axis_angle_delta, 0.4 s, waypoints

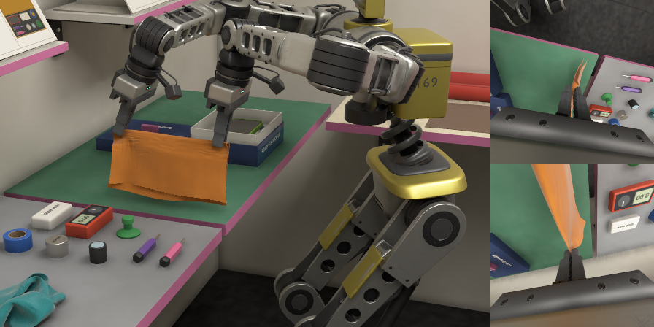R 566 78 145, 36 -16 -92, 45 89 2, 2. L 375 174 145, 19 -8 -98, 45 89 2, 6. Base. Camera 535 1659 639, -13 -93 -34, -99 14 0

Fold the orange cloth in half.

right position: -3.0 -6.2 -3.2; rotation: 0.93 -0.37 0.03 6.0; gripper: 0.3
left position: -3.0 -6.0 -3.1; rotation: 0.92 -0.38 0.00 5.9; gripper: 0.5
base: 0.0 0.0 0.0
